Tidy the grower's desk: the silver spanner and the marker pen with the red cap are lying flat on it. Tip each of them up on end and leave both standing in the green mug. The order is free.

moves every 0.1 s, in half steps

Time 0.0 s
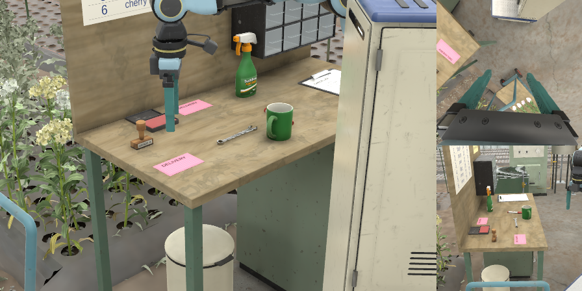C526 R476640565499600500496500400080e565575581

R502498500500500500460
R506500518500496498500
R511500546500492496500
R518504578500488494500
R524508605500482490500
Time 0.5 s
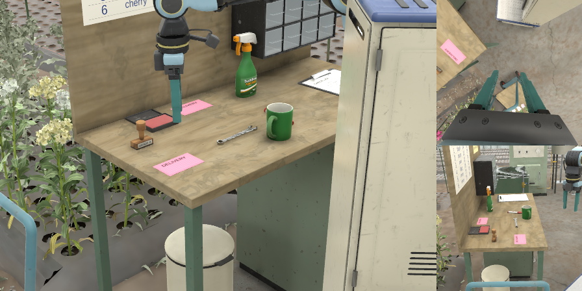C526 R479641577503600500504500400044e566574584

R527514623500480488500
R529522629500480488500
R531526629502478490500
R529532627502478490500
R527534625502480490500
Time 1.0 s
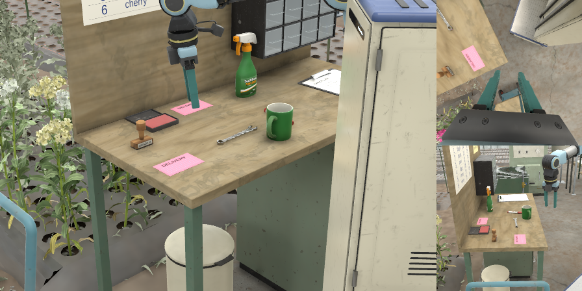C526 R487649612513599503523499403040e567575595

R527538625504480490500
R529542625504480490500
R527548625504480490500
R527550623504480490500
R527552621506480490500
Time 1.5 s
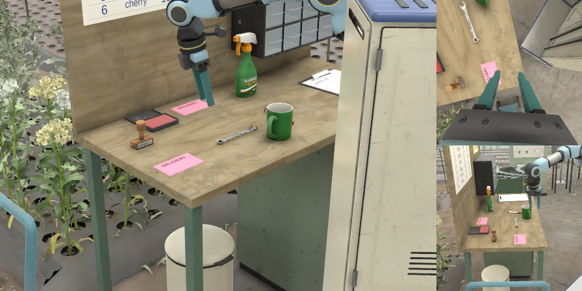C526 R494661645521597509541499409040e563579607

R525556619506478490500
R526560617506478490500
R524564615506478490500
R524566613508476490500
R522570606508476490500
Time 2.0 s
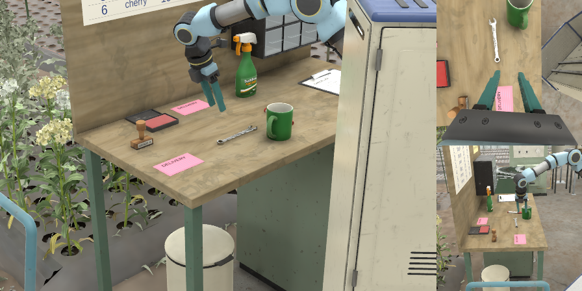C526 R501679677528594520560499420040e557588620

R522572600510474490500
R518564580508476492500
R513550556508482494500
R505530532506490498500
R504512512
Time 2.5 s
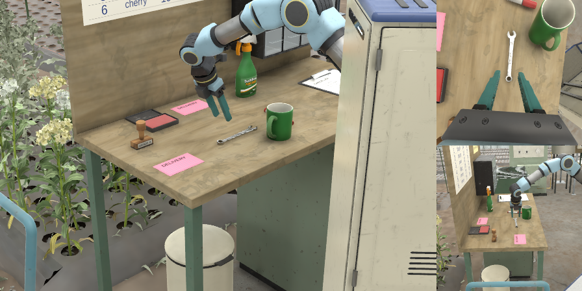C526 R504693693529591530572500430040e553597628

R502500504502498500500
hold
hold
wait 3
R502496498
hold
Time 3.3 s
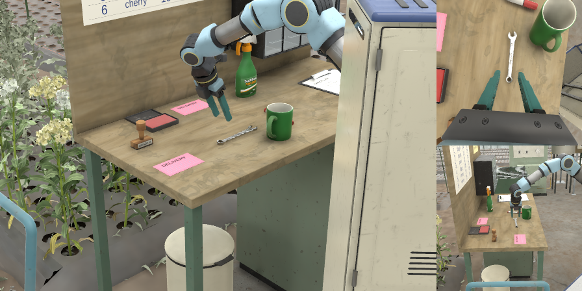C526 R504693693529591531572500431040e553597628

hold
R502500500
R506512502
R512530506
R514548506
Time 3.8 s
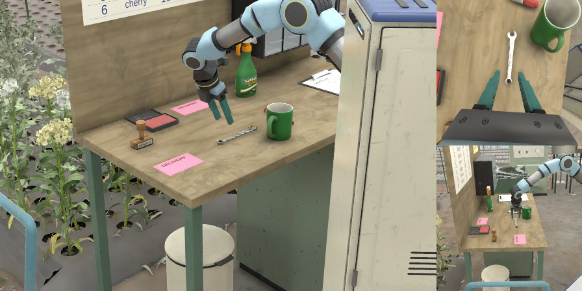C526 R506697694529591531572500431040e552597629

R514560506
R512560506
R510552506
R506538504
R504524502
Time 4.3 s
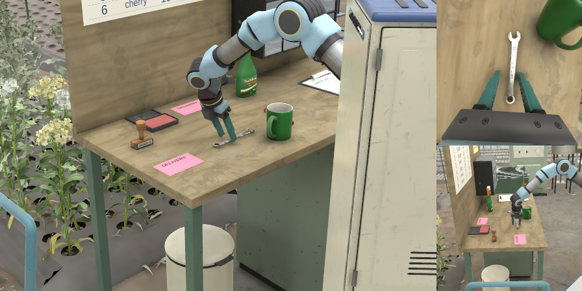C526 R508711696529591531572500431040e549603632

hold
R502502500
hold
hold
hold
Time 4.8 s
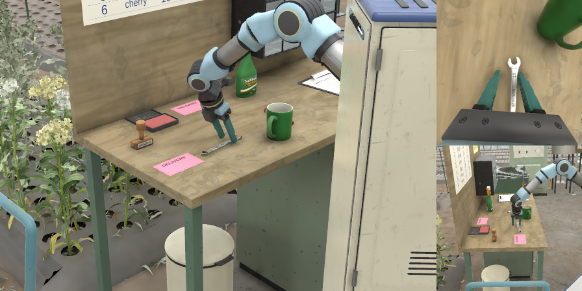C526 R508712696529591531572500431040e549603632

hold
hold
R496486484
R491476466
R475480449
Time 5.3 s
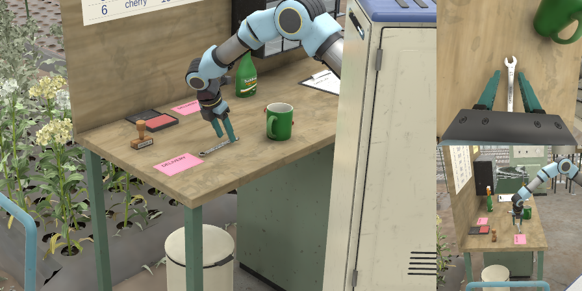C526 R506709691529591531572500431040e549601630

R465496443
R469512455
R482518478
R494514492
hold
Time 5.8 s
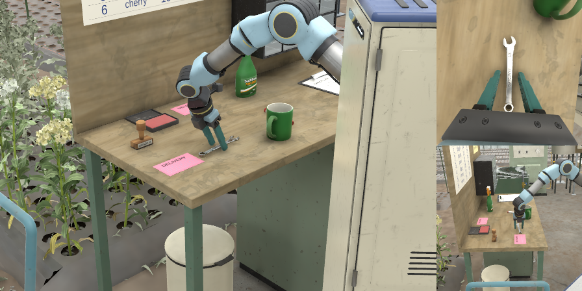C526 R501712683529591531572500431040e545603626

hold
R500500500
hold
R496494494
R490486486500496500500
R482484478500492500500
R475492467500492500500
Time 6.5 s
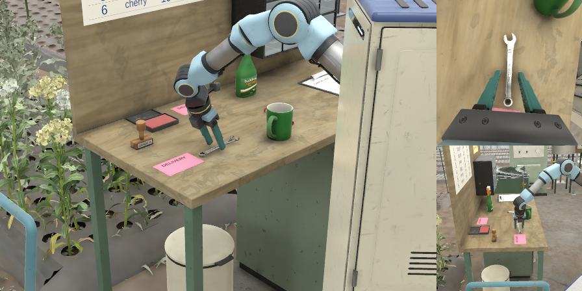C526 R498710681528591531574500433040e545602624

R475502469500494500500
R484510480
R494512490
R498508496
hold
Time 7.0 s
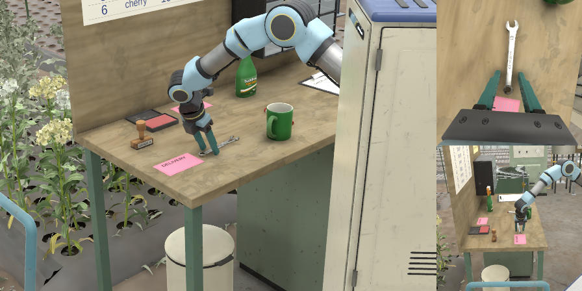C526 R494712676528590532576500435040e543603622

hold
R500502498498500500460
hold
hold
hold
hold
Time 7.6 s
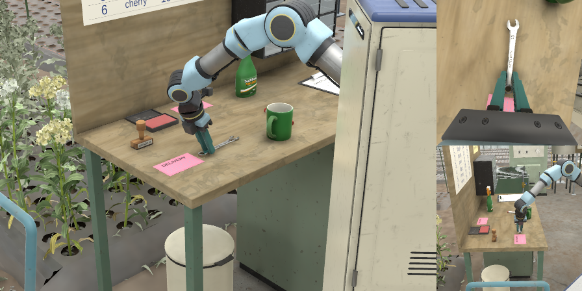C526 R494712676527591532576500435012e543603622

hold
hold
hold
R506474502
R510442502498500502500
R518410506490500510500
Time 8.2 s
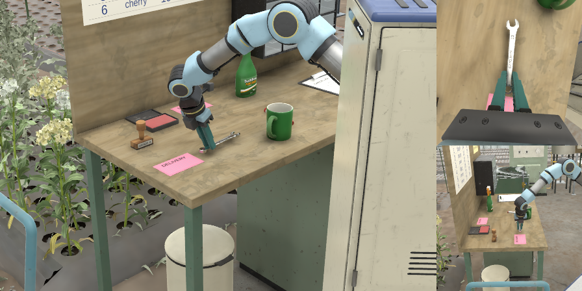C526 R495706676527591531576500435012e546600622

R528394509480500518500
R540390515469500525500
R548396517461500531500
R558404521457500535500
R564408523457500535500
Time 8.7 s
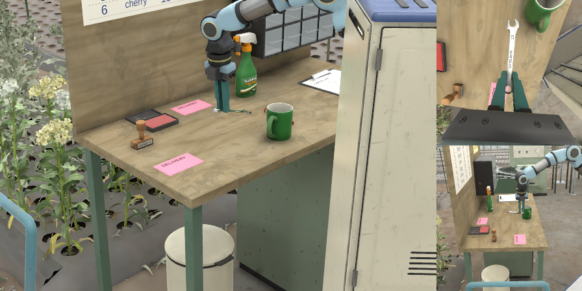C526 R506679680503600504576500435012e572583629

R571414528457502535500
R575420530455500537500
R579426532455500539500
R579434532453500539500
R577446532453500539500
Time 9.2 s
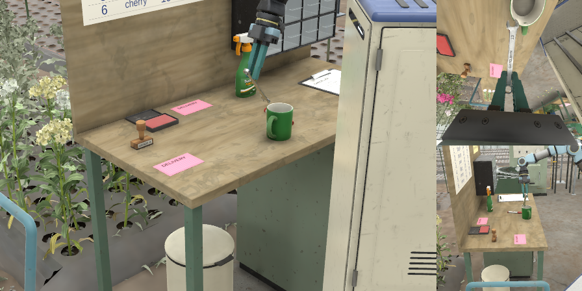C526 R526659688470589465576500435012e597581640

R573460530455500537500
R558474523463500531500
R540486515473500523500
R520494506486500512500
R508498502494500504500
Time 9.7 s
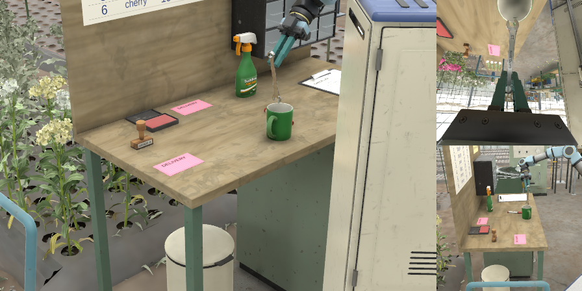C526 R539652693450565443576500435012e609588651

R500498498
hold
hold
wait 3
R500500498
hold
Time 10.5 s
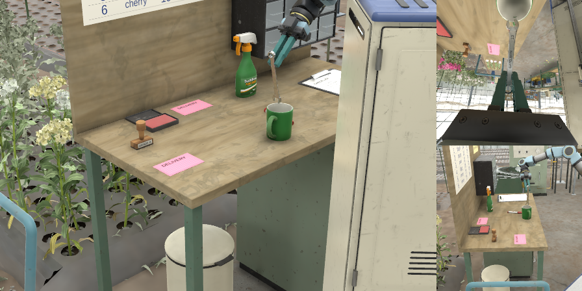C526 R539653693450564442576500435012e609588652

hold
hold
R504510506496500504500
R508526512492500508500
R510548514488500510500
R506562510488500510500
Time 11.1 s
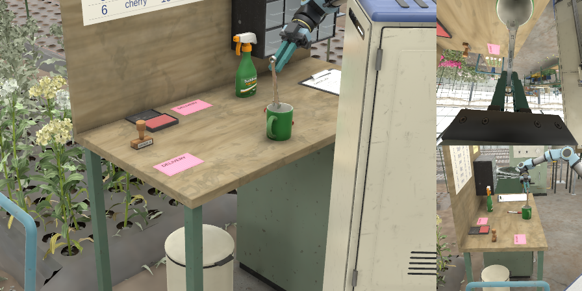C526 R541659695448559439576500435012e610593657

R504572504e499536532
R502574500e495528524
R500564498500500500500e496522520
R500550500
R500534498
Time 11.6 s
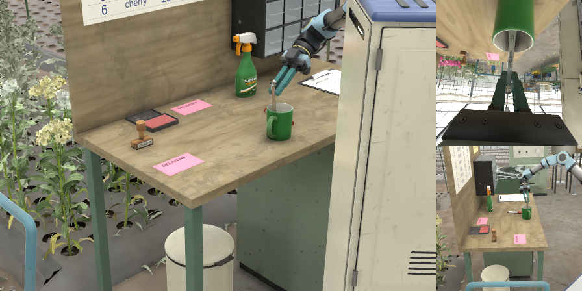C526 R541677696446555437576500435012e610601664

R502520498
hold
R502502500
hold
hold
R500502500500500500528
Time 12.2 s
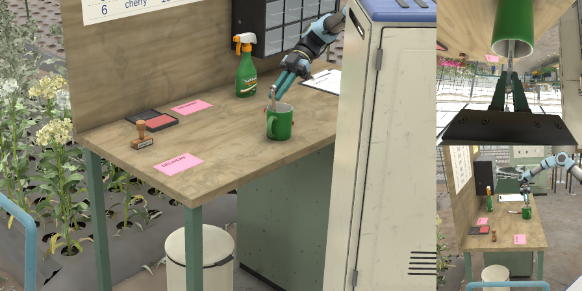C526 R541679696446555436576500435012e610602665

hold
hold
hold
hold
hold
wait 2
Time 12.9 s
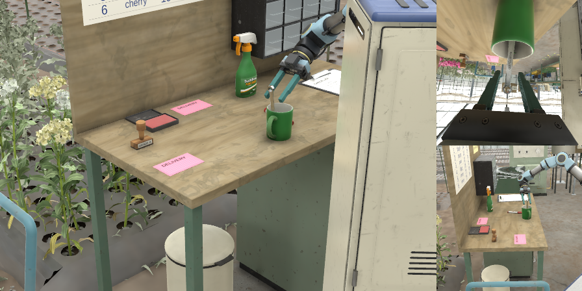C526 R541680696446555436576500435040e610603665

hold
hold
R502498500
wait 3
R510482516502502498500
R517470536502506498500
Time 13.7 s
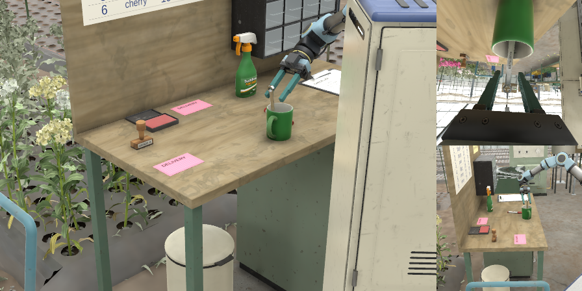C526 R542678698446556437576500435040e610602665

R517472552508522492500
R507484560514542482500
R501490560519554476500
R499500558519558472500
R497504558515560470500
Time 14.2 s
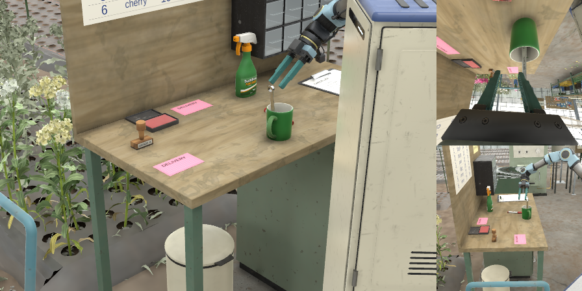C526 R544675713438571467546499411040e611593657

R497508560513560470500
R499512560509560468500
R499512558505560466500
R499516556501560466500
R499518556499560468500
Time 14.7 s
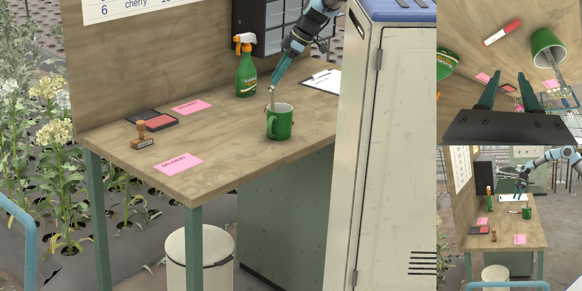C526 R543678729454589503491499400040e599587649

R501524554495560468500
R501528548491560468500
R501534544487560470500
R503536538485558472500
R503540532483556476500
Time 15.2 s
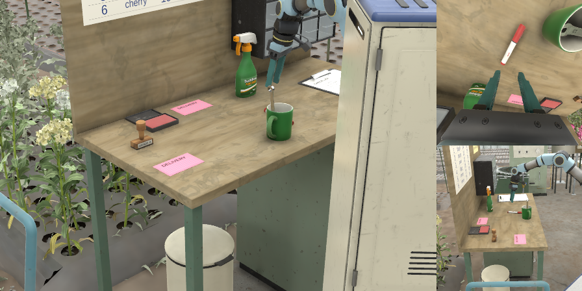C526 R544686743485598510440499420040e579599654

R503540524482552480500
R504534516484540484500
R502524508488528490500
R502514502494516496500
R502504500
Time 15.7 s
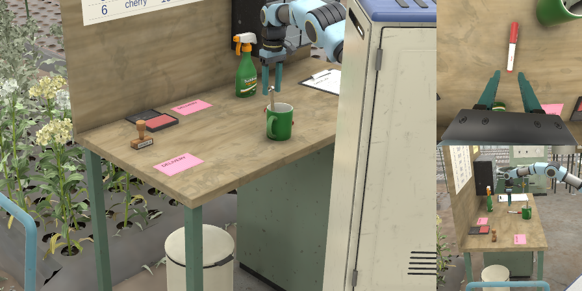C526 R544694746500600500417500444040e571615662

hold
R502498500500500500500
hold
hold
R500520496
R498544496500502500500
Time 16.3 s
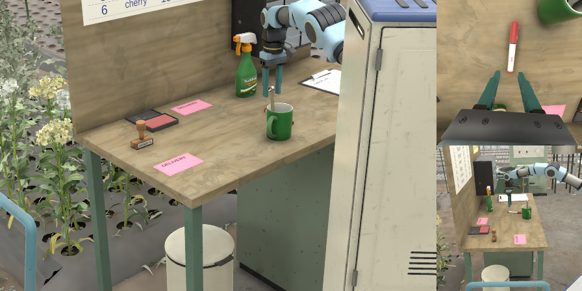C526 R544697746500600500417500445040e571616662

R496564496
R498570498
R498556498
R500538498
R500518498
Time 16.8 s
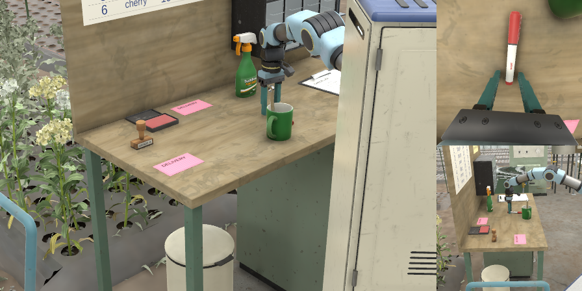C526 R543712746500600500416500445040e569621664

hold
hold
R502498498500500500460
hold
hold
R500498500
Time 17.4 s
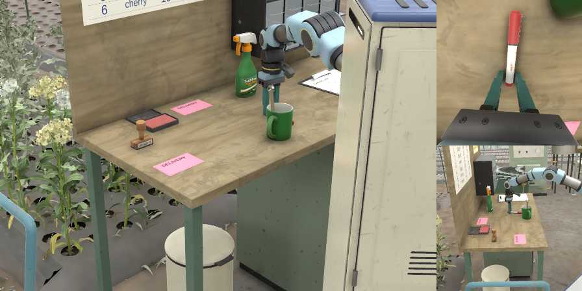C526 R543713746500600500416500445022e569622665

hold
hold
hold
hold
R500470498e496490490
R500438496502498502500
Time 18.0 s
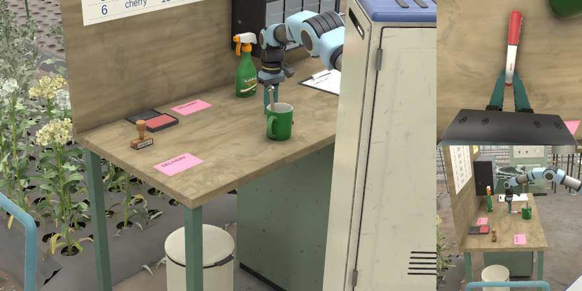C526 R543711746500600500416500445015e569621664

R498404492510494506500
R498386488518490512500
R494380482528480523500
R493388474537474531500
R491398462541470537500
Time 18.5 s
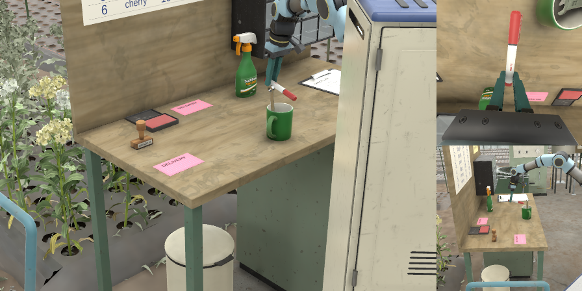C526 R542682742482597519425499434015e578594648

R489408454539470541500
R489422450535470543500
R489436444531472543500
R491448442529474543500
R491460442525474541500e591478476
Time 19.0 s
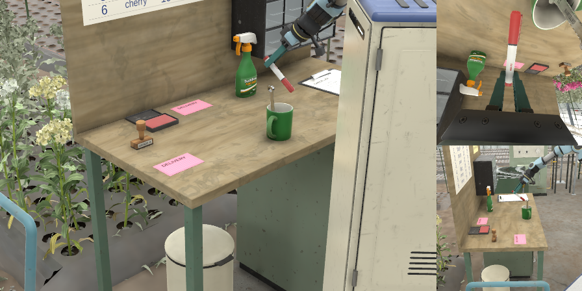C526 R539663728442572538445500417015e606574631

R493466442523474540500e572490486
R491472434521472544500
R492476428521472548500
R493484436519476544500
R497492452513480536500
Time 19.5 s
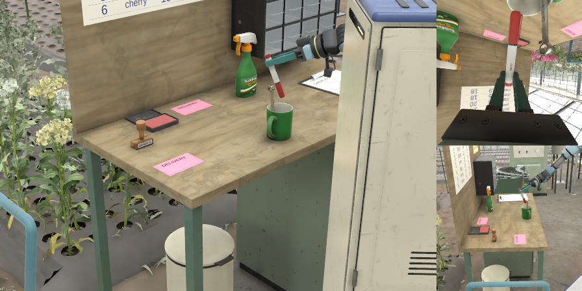C526 R537657711412536532466500406015e621574630

R499496470508488522500
hold
R500498496500498502500
hold
hold
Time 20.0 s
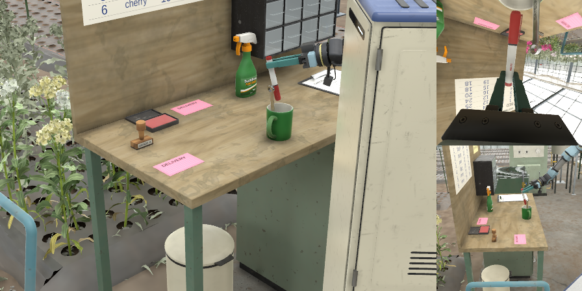C526 R537657707408526528471500404015e623575633

hold
hold
R512508506498500508500
R524518511494500518500
R528538513489502526500
R522556510487502530500
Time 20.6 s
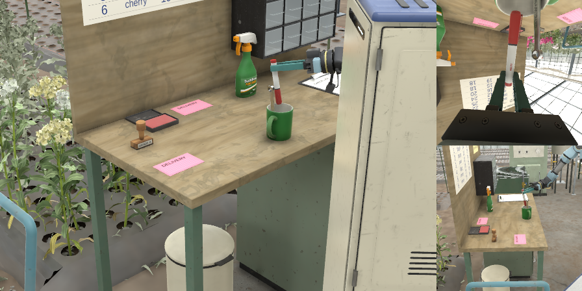C526 R541661709405517527471492405015e628581641

R516572508490502522500
R508578504
R502572500
R500558498500500500500
R500540498
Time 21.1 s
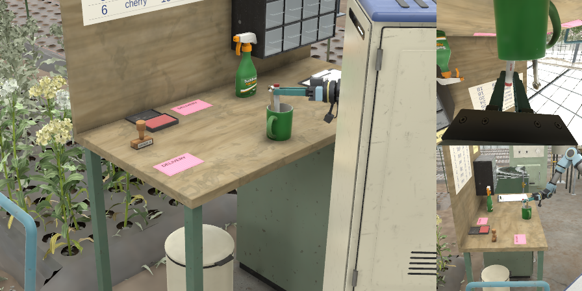C526 R543680710404509527472485405015e633597658

R500524498
R500510498
hold
R500500500
hold
R500500500500500500525
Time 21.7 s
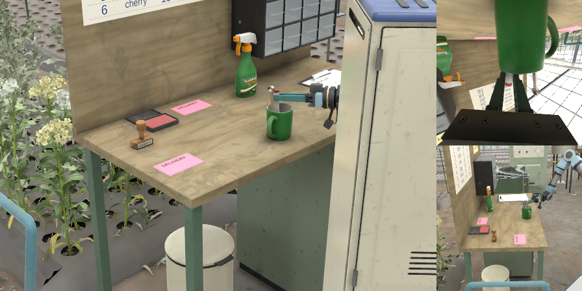C526 R543684710404509527472485405015e633599660

hold
hold
hold
hold
hold
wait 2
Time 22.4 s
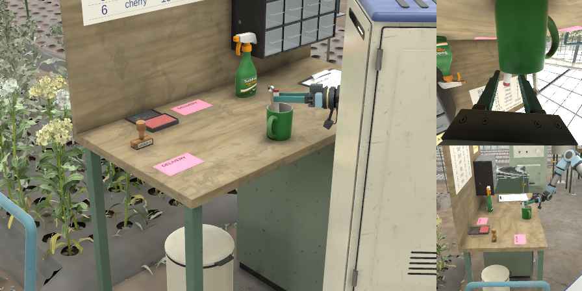C526 R543684710404509527471485405040e633600661

R522484492e516488486
R542466487e525470467
R552436485e519446442
R546410485e508430424
R534394489e492424416
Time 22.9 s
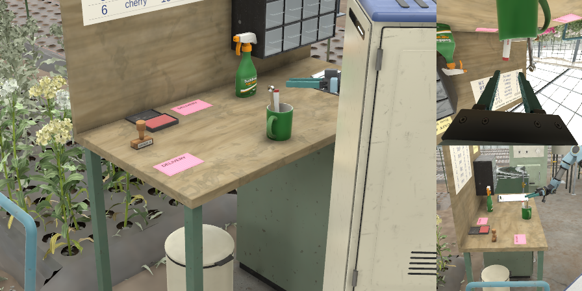C526 R554668707404509528471485405040e637589649

R520396494e466430419
R508414498e461448435
R500438500
R500466500
hold
